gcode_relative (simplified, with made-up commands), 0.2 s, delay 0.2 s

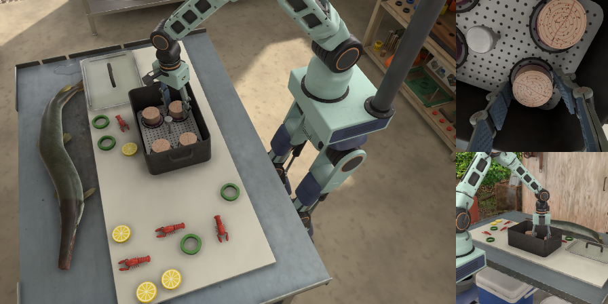R 479 -149 66, 0 0 -100, 60 -80 0, 66. Base. Camera 609 697 957, -21 -56 -81, -94 33 1

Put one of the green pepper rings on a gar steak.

G91 G1 X19.4 Y3.2 Z33.3 A0.5 B-0.3 C-2.0 S70.6
